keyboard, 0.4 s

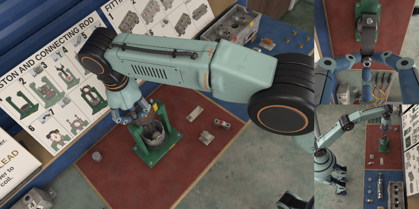R -171 597 366, 1 100 1, 30 0 -96, 24, tips 0 -20 147, 18 10 147, -17 10 146. Base. Camera 863, -14 83 54, 99 17 0

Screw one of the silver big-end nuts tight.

> a1 s1 q4 x11 thumb 0 9 0 index -2 -1 1 middle 6 -4 0
